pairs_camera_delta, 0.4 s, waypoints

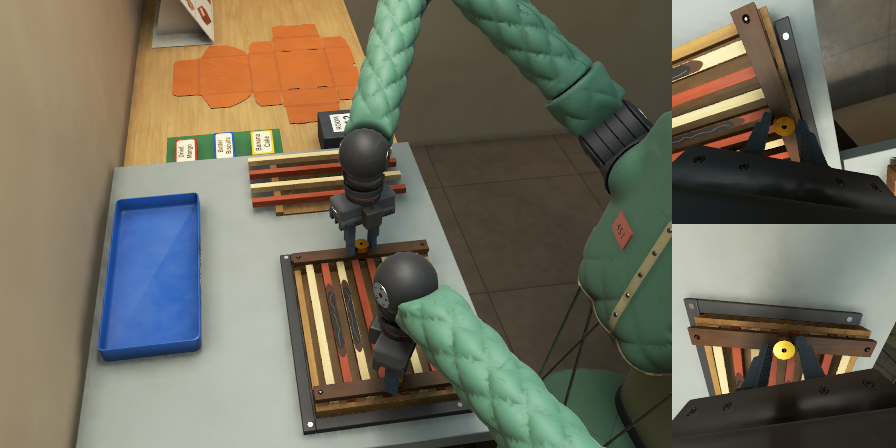R 48 38 1315, 0 75 66, 89 -30 34, 35. L 95 237 1091, 0 75 66, -39 61 -69, 35. Camera 966, 0 -75 -67

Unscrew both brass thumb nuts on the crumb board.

R: position x=+0 y=+0 z=+0 rotation rx=+0.1 ry=+6.0 rz=+5.5 grip=-20 | L: position x=+0 y=+0 z=+0 rotation rx=+0.2 ry=+6.1 rz=+5.4 grip=-20
